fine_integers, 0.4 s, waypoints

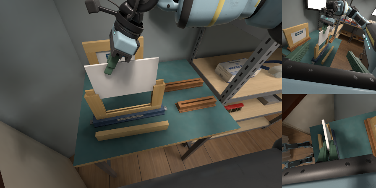R 499 19 285, 0 52 -86, 100 0 0, 5. L 347 302 393, 33 -91 -25, -94 -34 -1, 110. Base. Head -12 49. Camera 187 -16 514, 64 -13 -76, -21 -98 0
49872,1882,28513,-19118,-19148,-5341,549,34730,30248,39292,16718,-11852,12983,11000,0,0,0,-2080,8600

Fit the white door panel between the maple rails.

49879,1846,23233,-19222,-19093,-5338,41,34729,30241,39290,16733,-11835,12985,11000,-16,-40,-4,-2005,8606
